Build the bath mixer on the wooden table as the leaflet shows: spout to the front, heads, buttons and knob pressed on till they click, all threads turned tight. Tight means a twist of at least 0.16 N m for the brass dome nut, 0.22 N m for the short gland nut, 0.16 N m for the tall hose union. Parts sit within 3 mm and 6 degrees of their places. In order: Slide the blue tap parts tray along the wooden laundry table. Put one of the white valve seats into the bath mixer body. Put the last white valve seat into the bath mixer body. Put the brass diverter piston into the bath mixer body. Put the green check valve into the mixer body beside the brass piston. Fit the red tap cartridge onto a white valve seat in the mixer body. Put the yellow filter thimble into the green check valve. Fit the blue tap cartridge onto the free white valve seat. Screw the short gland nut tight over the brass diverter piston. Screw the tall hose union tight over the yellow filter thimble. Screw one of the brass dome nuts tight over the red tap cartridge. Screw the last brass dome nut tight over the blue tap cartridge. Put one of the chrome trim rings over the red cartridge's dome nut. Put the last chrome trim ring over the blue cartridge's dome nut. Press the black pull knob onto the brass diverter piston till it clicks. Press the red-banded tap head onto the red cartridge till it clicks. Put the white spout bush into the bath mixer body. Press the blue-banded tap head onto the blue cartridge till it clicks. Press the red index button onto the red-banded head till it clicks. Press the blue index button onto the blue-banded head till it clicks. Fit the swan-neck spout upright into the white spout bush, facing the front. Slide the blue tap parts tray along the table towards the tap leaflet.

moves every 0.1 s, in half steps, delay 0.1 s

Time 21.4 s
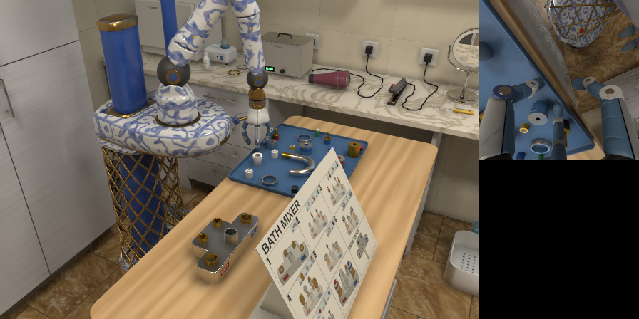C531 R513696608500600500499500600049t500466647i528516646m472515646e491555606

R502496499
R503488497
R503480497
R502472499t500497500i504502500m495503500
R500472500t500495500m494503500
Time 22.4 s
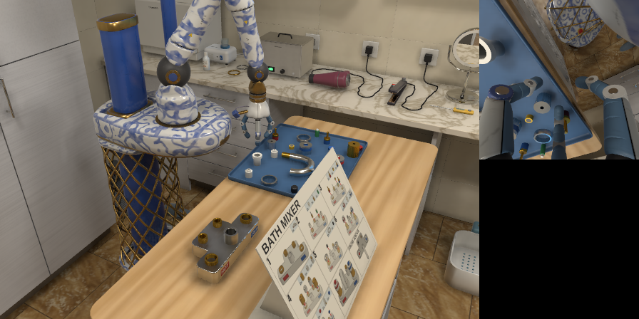C531 R513690608500600500499500600059t500462646i533519646m467519646e485551605

R500486497t500508500i493496500m507496500
R498472488500502500500t500512500i490494500m510494500
R492466465500508500500t500503499i496498499m504498499
R488470438500516500500t500513495i483490493m517490493e463482476
R485478414500526500500t500503500i497498500m503499500e469486471
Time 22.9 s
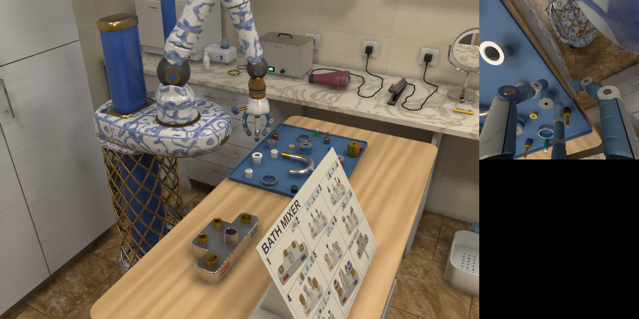C531 R513685605500600500502500600041t500472646i525515646m475514646e480548603

R485486404500532500500t500507498i491495497m509495497
R482492401498536501500t500516494i481489490m519489490
R482496401498536501500t500500501i499499501m501500501
R483496403498536501500t500492504i510506505m491505505
R485496404498534501500
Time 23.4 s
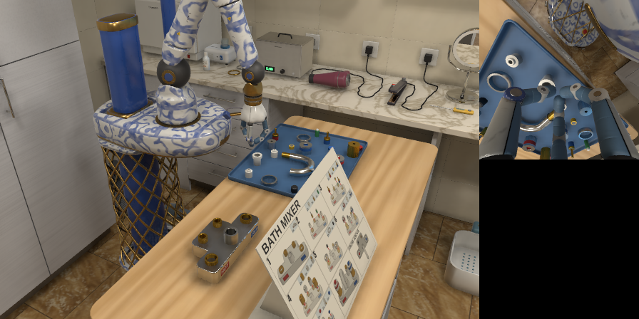C531 R508681580500600501530499595005t500486642i508504640m492505639e474546593

R485498417498530501500
R487498433497524500500i503502501
R492498455
R496498473
R498500488500500500500
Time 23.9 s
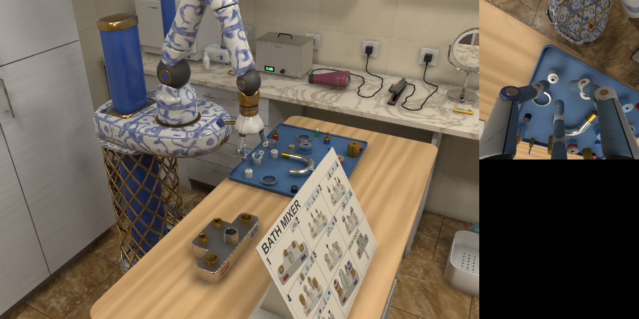C531 R505681560500600500552500586034t500474647i522513647m479512646e474547586

hold
R500500500
hold
hold
R500508497
R499516496
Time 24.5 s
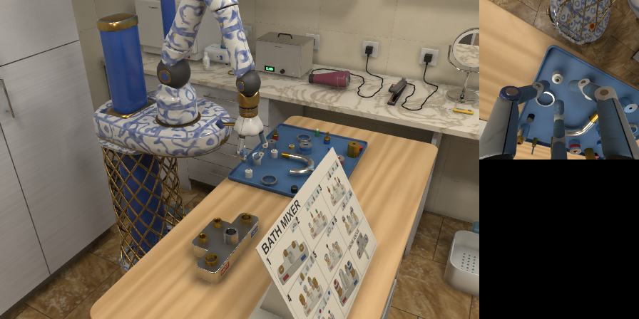C531 R504681558500600500552500586034t500474647i522513647m479512646e474547585

R501530494
R502542496
R500544497
R500540500
R500528500
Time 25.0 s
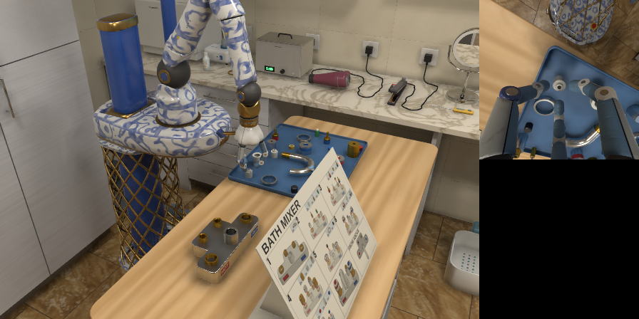C531 R504689557500600500551500586034t500474647i522513647m478512646e481552579

R500520500
hold
hold
hold
hold
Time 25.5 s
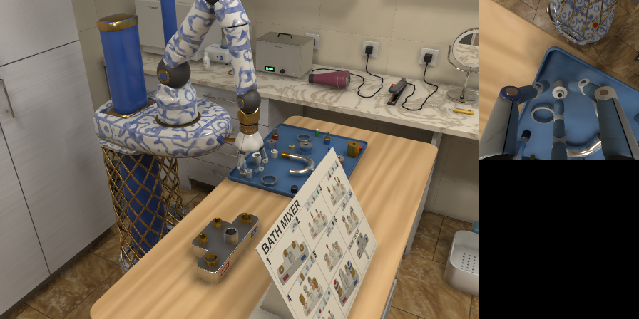C531 R504694557500600500552500586034t500474647i522513647m478512646e484555576

R500500500t500503500i498499500m502499500
Rt500505500i496497500m504498500
Rt500505500
Rt500505500i496497500m504498500
Rt500505500i495498500m504498500
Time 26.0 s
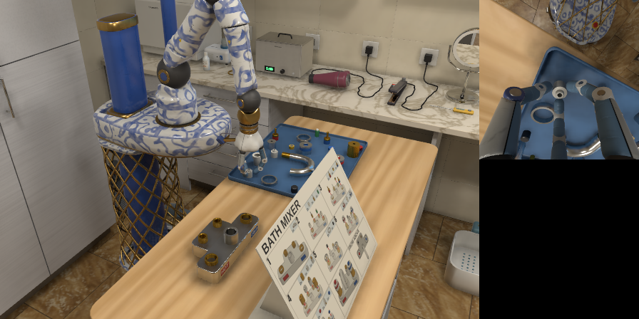C531 R504694557500600500552500586026t500479647i519510647m482511646e484555576

Rt500505500i495498500m504498500
Rt500501500i499500500m502499500
Rt500505498i494496497m506496497
Rt500509495i488492493m512493493
Rt500513493i483490490m516490490
R500496500
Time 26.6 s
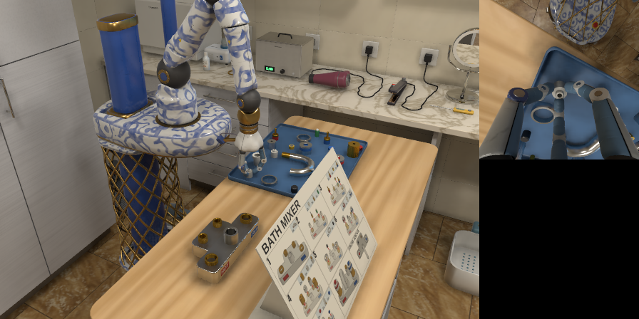C531 R504694557500600500552500586019t500483647i516509647m484509646e484555576

R500482500m515492492
R499464496
R494446477500502500500
R489434455500504500500e454472522
R484444426500506500500
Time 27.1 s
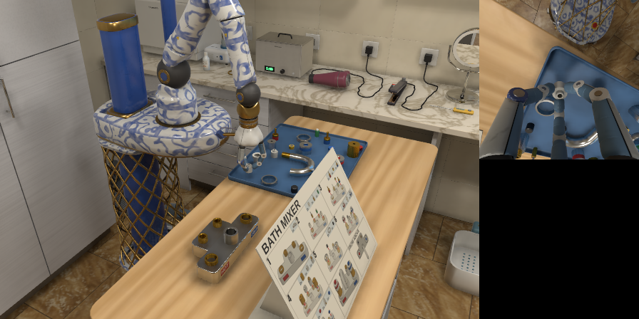C531 R504687555500600500552500585018t500484646i516508646m485509646e478551579

R477462405500508500500
R475480392501510502500
R473488390500512503500
R476492391498512501500
R476492391499512498500
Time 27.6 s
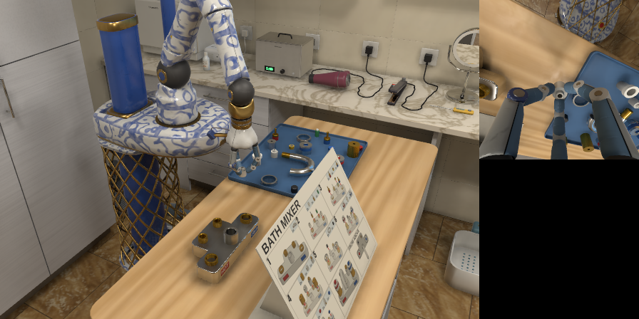C531 R498677531500600501559499581018t500484646i516508646m485509646e472550573

R475494389499512498500
R473494390498510501500
R475494392498510501500e507534448
R476492391497512500500e506538447
R475492389497512500500e500542443
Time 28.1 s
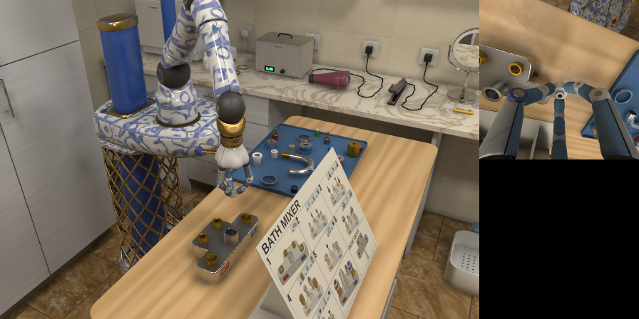C531 R491675501500600501567499574018t500484646i516508646m485509646e473558558

R473494390499512498500t500511495i483492491e496548441
R475494392499512498500
R476494391497510500500
R476498391497510500500
R476504394499512498500
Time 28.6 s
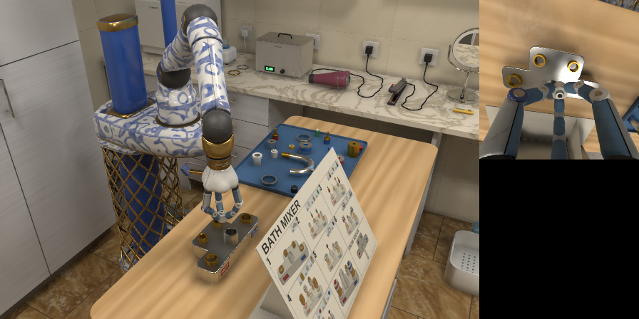C531 R484673472500600501574500567018t500484646i516509646m485509646e472572542

R478516410499510498500
R483526431497508500500
R492528458
R498524481
R501512494
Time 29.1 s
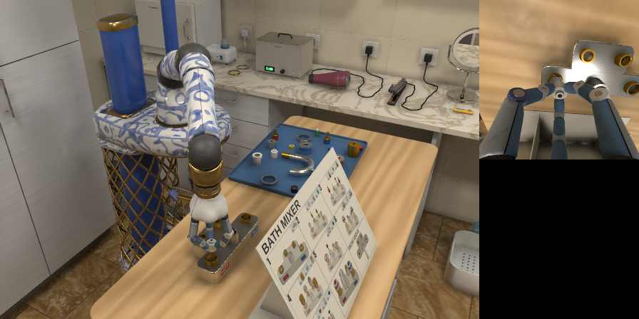C531 R479678451500600501579500561018t500484646i516509646m485509646e468592528

R500504500
hold
hold
hold
hold
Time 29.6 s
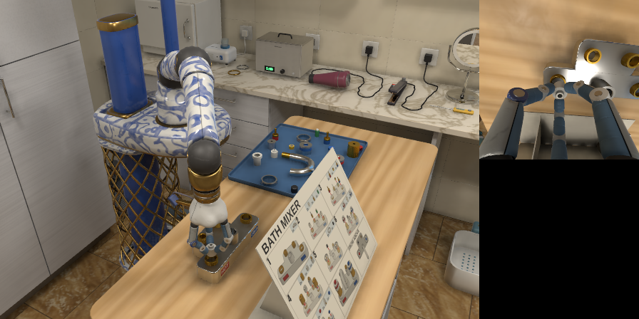C531 R479680450500600500579500561018t500484646i516509646m485509646e467593527

hold
R500500500
R500504497
R499506496
R499506496
R499506498
R500508500
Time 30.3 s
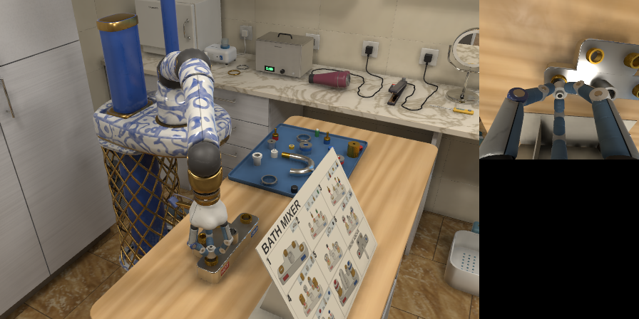C531 R479681450500600500579500561018t500484646i516509646m485509646e467594527

R500510500
R500510500i482492490
R500510500
R500510500
R500512500
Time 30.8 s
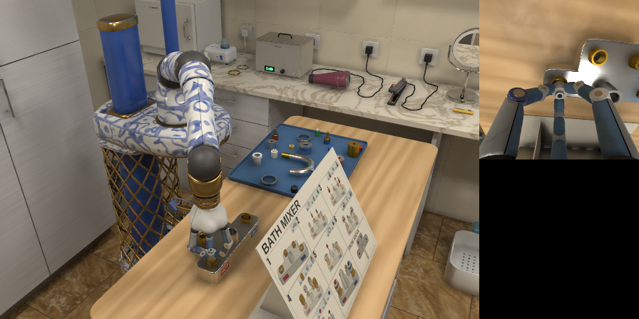C531 R479683449500600500579500561018t500484646i515509646m485509646e467596526

R500510500
R500508500
hold
hold
R500500500
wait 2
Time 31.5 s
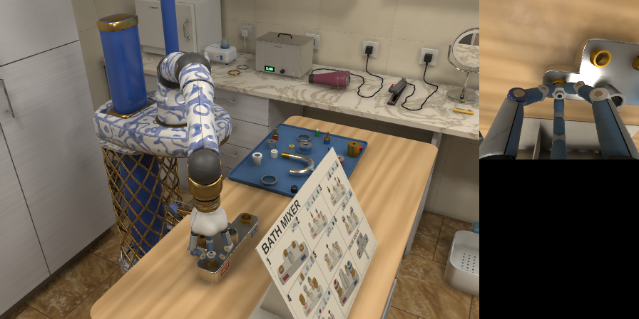C531 R479685450500600500579500561018t500484646i515509646m485509646e467597526

hold
Rt500507497i490495495m510496496
Rt500501499i498499499m502499499
Rt500499500i501500500m499500500
Rt500499500i501501500m499500500
Rt500498500i501501500m499501500
Rt500498500i502501500m498501500
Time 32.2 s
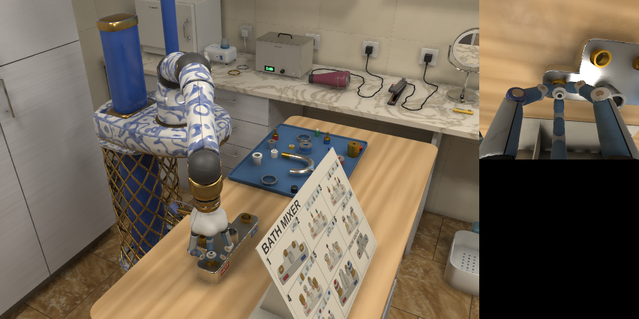C531 R479685450500600500579500561023t500481646i517510646m483510646e467597526

Rt500494500i505503500m495503500
Rt500494500
Ri503502500m497502500
hold
R500494500
R500480500
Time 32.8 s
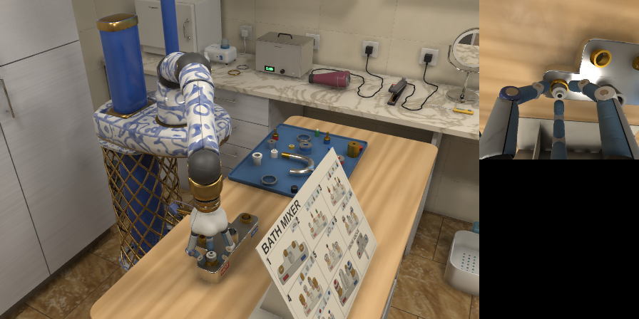C531 R479685449500600500579500561034t500475646i522513646m478512646e467597526

R503462510
R511444532500502500500
R521442558500506500500
R528460583501512502500
R535482600503516500500
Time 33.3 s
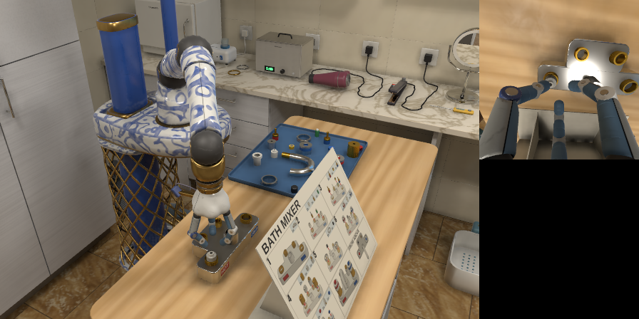C531 R481675456500600499580500559034t500475646i522513646m478512646e469584532

R537498606503518500500
R537506609501518502500
R538510608501518502500e527452565
R538510608503520500500e526458564
R537510606503520500500
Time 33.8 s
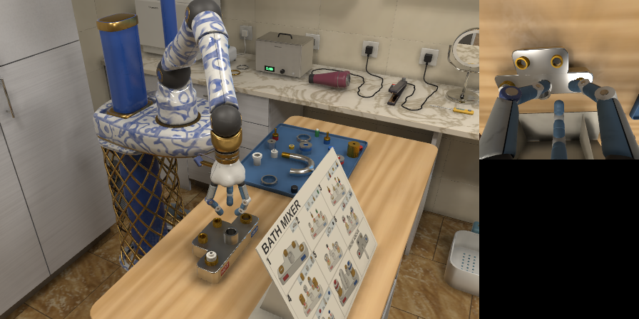C531 R491674483500600499589500546034t500475646i522513646m478512646e475566550

R537510606503518500500
R537510606501518502500
R535508608501518502500
R535508608503518500500
R536510605503518500500
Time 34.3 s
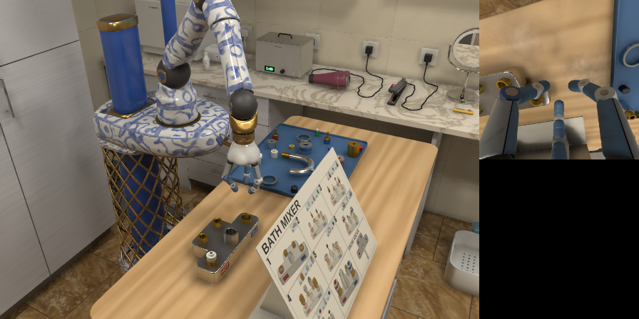C531 R501677512500600499595500530034t500475646i522513646m478512646e479557566

R536510605501518502500
R537510606501518502500e516486559
R537510606503516500500e515490557
R537510604502518499500
R536510605500518500500
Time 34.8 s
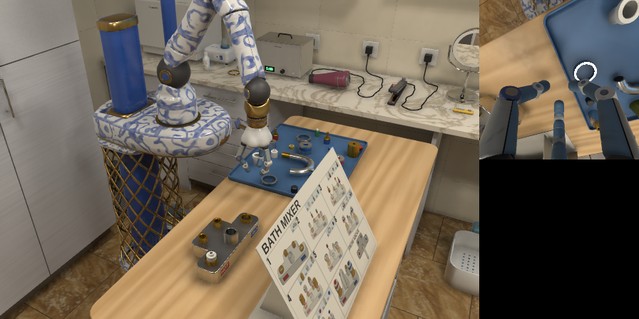C531 R511679540500600500599500513034t500475646i522513646m478512646e483552582

R536508605501518502500
R537508606503518500500
R536510605502518499500
R536512602500518500500
R534514596500516500500
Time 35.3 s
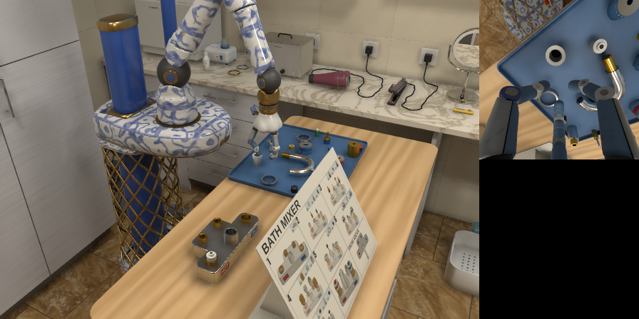C531 R521682569500600500600500496034t500475646i522513646m478512646e485551597

R528518583502514499500
R522518562502510499500
R515518537
R508514519
R502508506
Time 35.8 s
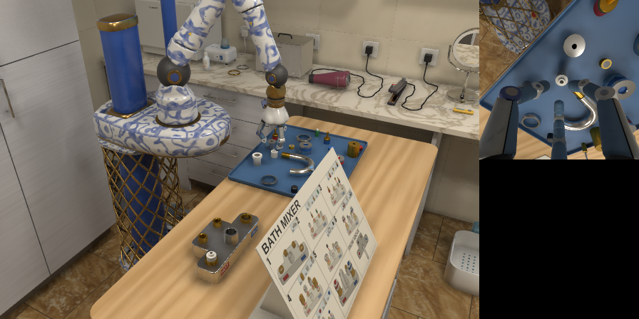C531 R528687588500600499599500485034t500475646i522513646m478512646e490554607

hold
hold
hold
hold
R498510501
R500520503e518512503
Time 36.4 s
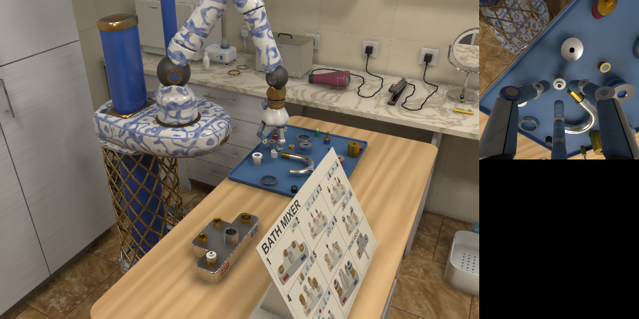C531 R528688589500600500599500486034t500475646i522513646m478512646e491555607

R500524503e521514504
R501520502
R500514500
R500510500
hold
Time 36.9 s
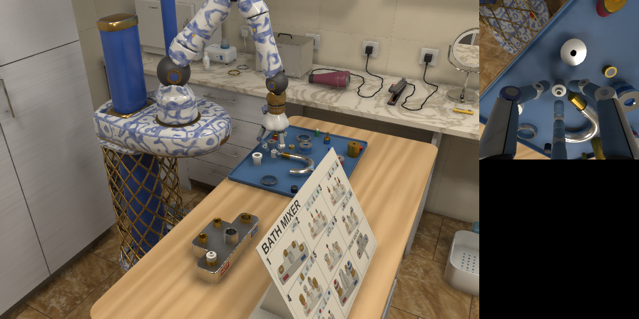C531 R528693589500600500599500486034t500475646i522513646m478512646e495558607

hold
hold
Rt500504500i496498500m504498500
hold
Rt500504500i496498500m504498500
Rt500504500i496498500m504498500
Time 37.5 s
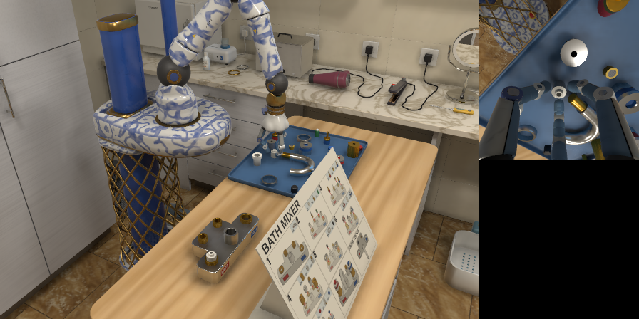C531 R528694590500600500599500486029t500478646i520512646m480511646e496558607

Rt500504500i496498500m504498500
Rt500504500i496497500m504498500
Rt500499500i500499500m501500500
Rt500504498i494496497m506496497
Rt500509495i488493493m512493493
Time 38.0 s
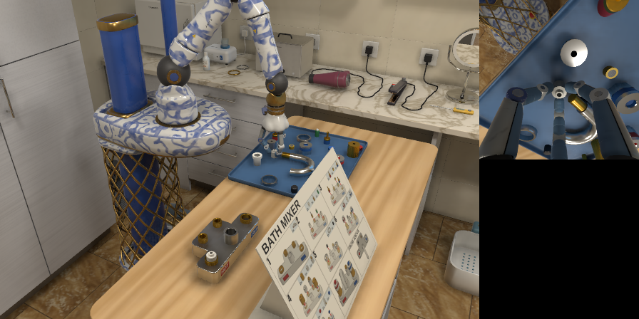C531 R528694590500600500599500486021t500481647i516510647m484510647e496558607

Rt500513494i484491491m516491491
R500492500
R499476498
R496462485m514491492
R490450462
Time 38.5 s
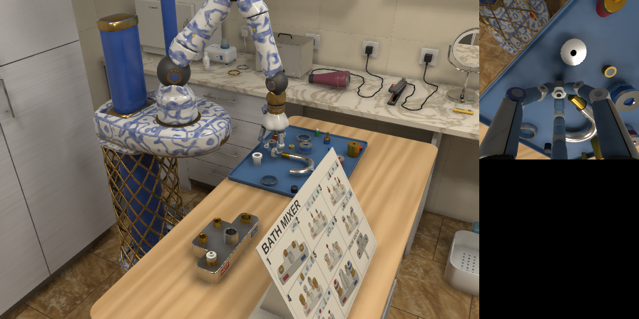C531 R528692589500600500599500486018t500482646i515509646m485509646e494557607

R483454437501502502500
R476466416
R476478404
R475486399
R474492400
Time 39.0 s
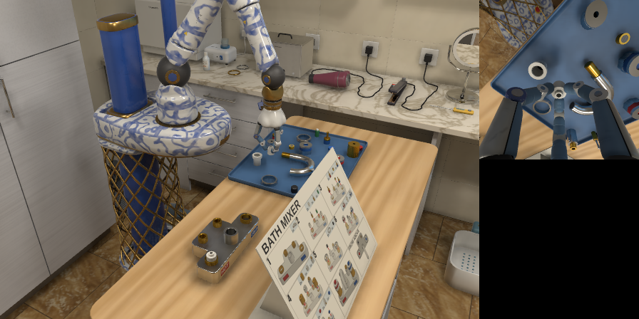C531 R523682572500600500599500485018t500482646i515509646m485509646e486552599

R472494402
R472494399e502510455
R472494399e503512456
R472492399e502512452
R472492399e501514450
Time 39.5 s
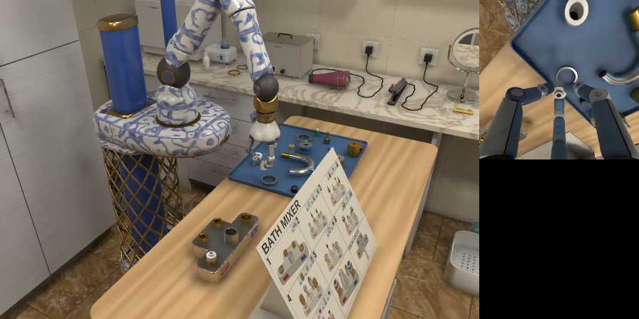C531 R516680545500600501599500485018t500482646i515509646m485509646e486553586

R472494399499500498500e501518450
R474494400m514490492
R472492399
R472494399
R474494400
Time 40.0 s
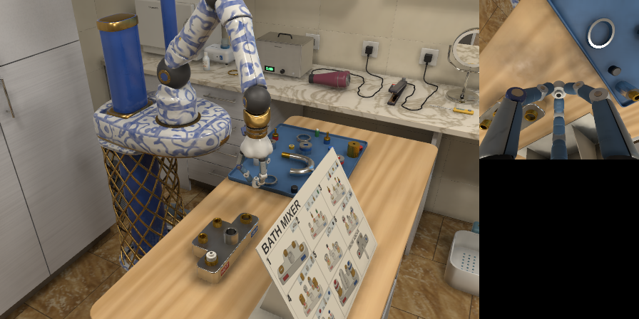C531 R508678518500600501599500485018t500482646i514509646m485508646e486558572

R475496402
R477500411
R478506425
R486510447
R492512471
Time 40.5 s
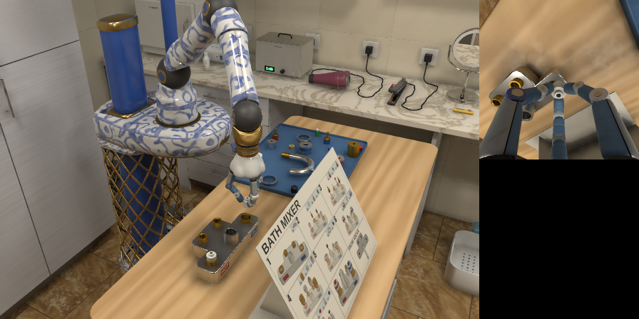C531 R501678493500600501599500485018t500482646i514509646m485508646e485567557

R496510485
R499504496
hold
R501500502500502500500
hold
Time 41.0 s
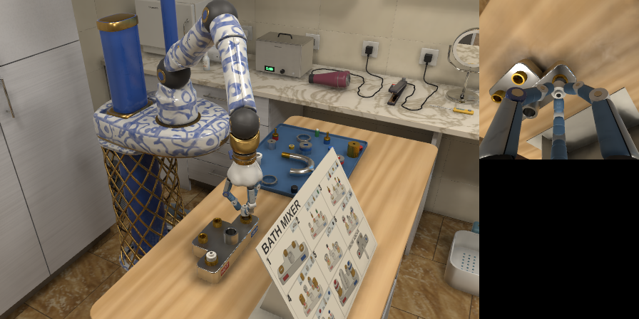C531 R500679489500600500599500485018t500482646i514509646m485508646e485570553

R500500500
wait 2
R500500500
R502502499
R503504500
R503506500
R500506500i487492493
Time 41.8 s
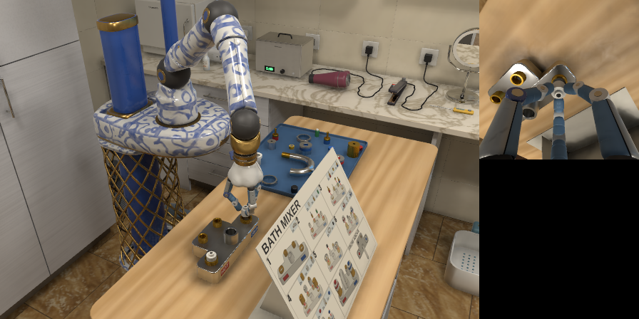C531 R501680489500600500599500484018t500482646i514509646m485508646e485570553

R500508500
R500510500
R500510500
R500510500
R500512500
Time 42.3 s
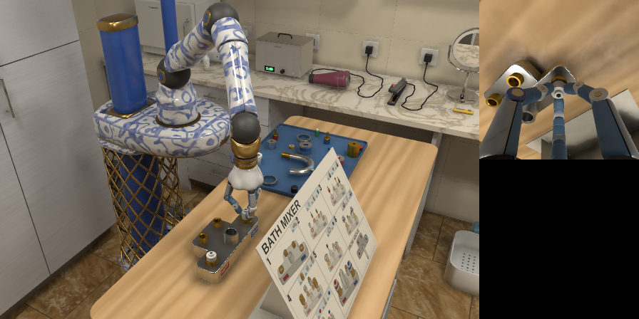C531 R501683489500600500599500484018t500482646i514509646m485508646e486571552

R500512500
R500510500
R498508501
hold
hold
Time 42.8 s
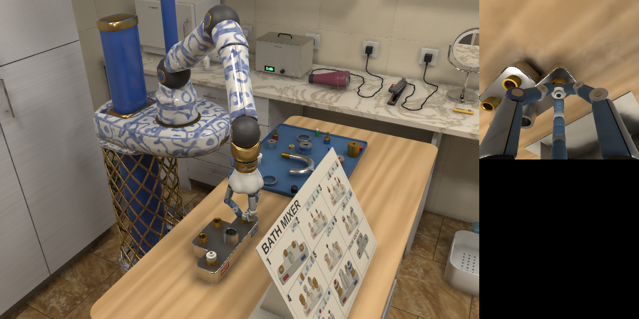C531 R501685489500600500599500484018t500482646i514509646m485508646e486573551

R500500500
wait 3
Rt500507497i492495496m509494495
Rt500501499i499499499m502499499
Rt500499500i501500500m499500500
Rt500499500i501501500m499501500
Rt500498500i501501500m498501500
Rt500498500i502501500m498501500
Rt500497500i503502500m497502500
Ri503502500m497502500
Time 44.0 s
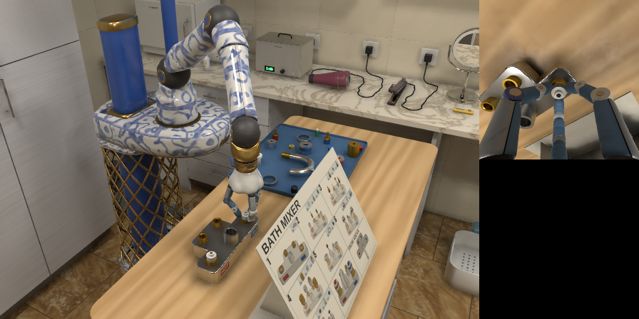C531 R501685489500600500599500484024t500479646i517510646m482510646e486573551

Rt500498500i503502500
Rm498501500
R500494500t500499500
R500478500
R511462507
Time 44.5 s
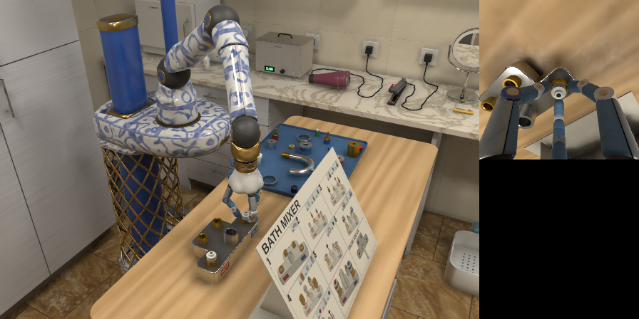C531 R501685489500600500599500484031t500476646i521512646m479512646e486572551

R536452522t500499501
R561454538
R580468551
R589482557
R593490558
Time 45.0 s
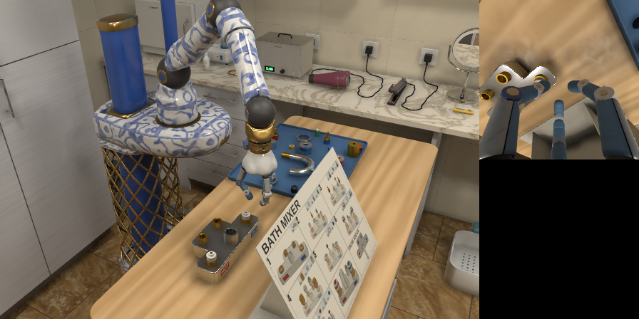C531 R512675496500600500599500484033t500475647i521512646m479512646e489567560

R593494558
R595496560
R596496559e540516537
R595496557
R595496560
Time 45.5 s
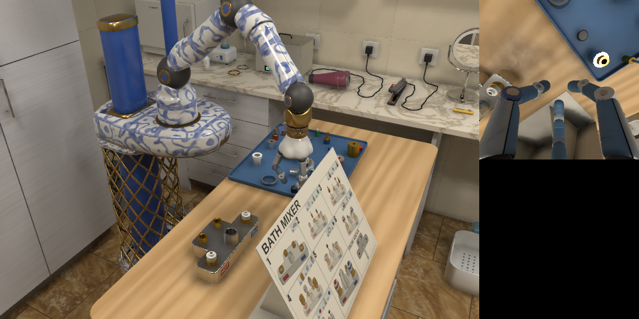C531 R538673512500600500599500484033t500475647i521512646m479512646e498569570

R595498560
R593502558
R592510557
R583522552
R561538538
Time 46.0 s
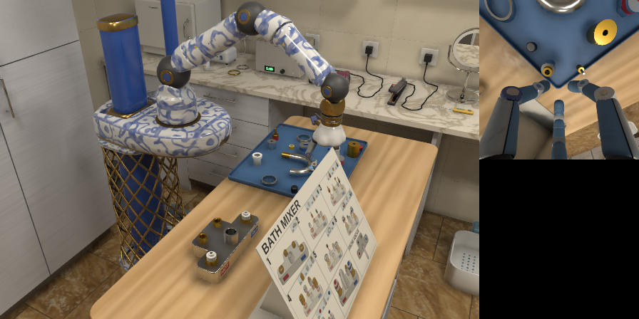C531 R563673528500600500599501484033t500475647i521512646m479512646e508577577

R540544524
R520536512
R507524505
hold
R499502498
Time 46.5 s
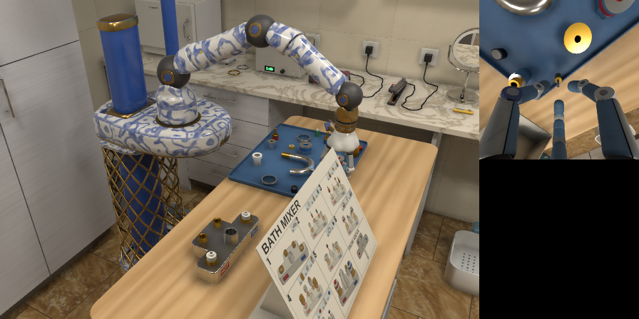C531 R573682534500600500599500484033t500475647i521512646m479512646e514586578

hold
hold
hold
R496518498t500504500i498498501m503499501
R495536497t500505499i497498499m504498499
R497542497t500503499i499499500m501500500
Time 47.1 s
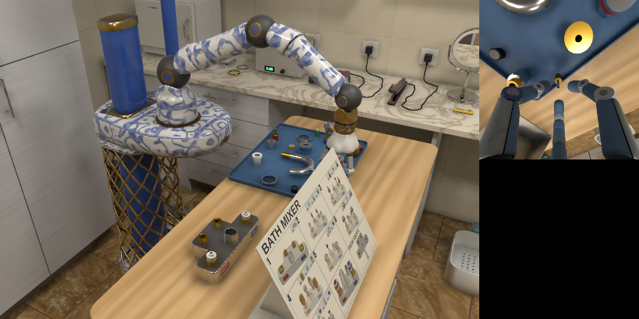C531 R573684534500600500599500484032t500476647i521512646m479512646e514586578

R500538500498500501500t500501500i499499500m501499500
R500530500
R500520500
R500510500
hold
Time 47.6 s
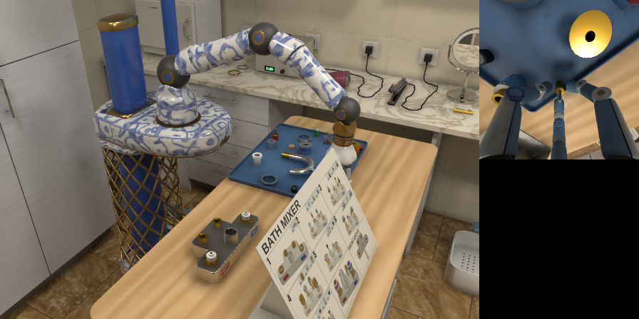C531 R572693533499600500599501484026t500479647i519510646m481510647e516591577

hold
hold
Rt500505500i496498500m504498500
hold
Rt500505500i496498500m504498500
Rt500505500i496498500m505498500
